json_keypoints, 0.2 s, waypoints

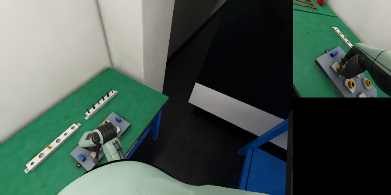R 439 126 74, -2 -1 -100, 63 78 -2, 3, tips 20 40 149, 21 71 151, 8 53 80, -13 50 71. Base. Camera 100 -31 819, 58 -26 -77, -41 -91 0
{"arm": {"points": [442.0, 128.1, 194.3, 432.3, 117.6, 74.6, 446.6, 135.2, 74.0], "thumb": [20.3, 40.4, 149.0], "index": [21.2, 71.5, 150.7], "middle": [8.1, 52.9, 79.8], "ring": [-13.4, 50.3, 71.1]}, "base": [0.0, 0.0, 0.000]}

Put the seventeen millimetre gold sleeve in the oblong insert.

{"arm": {"points": [441.6, 127.6, 188.7, 433.0, 118.2, 69.0, 445.6, 133.7, 68.5], "thumb": [20.7, 46.7, 147.5], "index": [22.2, 65.2, 149.0], "middle": [8.0, 52.7, 80.5], "ring": [-13.3, 49.6, 71.7]}, "base": [0.3, 0.0, 0.000]}
